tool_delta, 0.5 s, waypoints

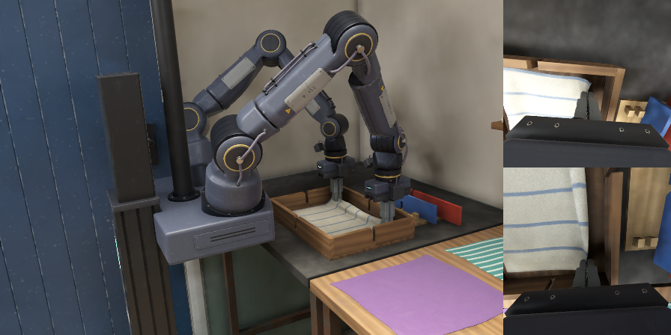R 321 484 1137, 0 100 0, 92 0 38, 2. L 229 482 1365, 1 100 1, 93 -1 38, 2. Base. Camera 523, -2 26 97, 100 8 0

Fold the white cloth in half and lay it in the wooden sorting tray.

R501503503500500500516 L500503503500500500516 B500500500
